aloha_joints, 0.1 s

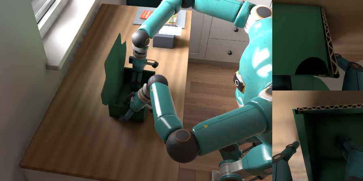R joints 119 48 -92 86 97 -75 -24, 570 -85 20, 4 -1 -100, 6 100 -1, 100, tips 0 -59 146, 12 58 147, -12 59 147. L joints 100 60 -75 113 47 -76 -11, 601 132 29, 59 1 -80, 5 100 5, 27, tips 0 23 129, 12 -21 130, -12 -22 131. Torso joints 366. Base. Camera 402 896 951, 13 -70 -71, -99 -17 -1
[1.744, 1.045, -1.312, 1.969, 0.817, -1.330, -0.191, 0.22, 0.000, 0.023, 0.129, 0.012, -0.021, 0.130, -0.012, -0.022, 0.131, 2.084, 0.834, -1.611, 1.498, 1.685, -1.309, -0.413, 0.79, 0.000, -0.059, 0.146, 0.012, 0.058, 0.147, -0.012, 0.059, 0.147, 0.366, 0.000, 0.000, 0.000]

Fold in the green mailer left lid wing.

[1.840, 1.036, -1.248, 1.818, 1.175, -1.387, -0.383, 0.24, 0.000, 0.023, 0.129, 0.012, -0.023, 0.130, -0.012, -0.023, 0.131, 2.080, 0.803, -1.637, 1.479, 1.664, -1.323, -0.395, 0.79, 0.000, -0.059, 0.146, 0.012, 0.058, 0.149, -0.012, 0.058, 0.147, 0.366, 0.000, 0.000, 0.000]
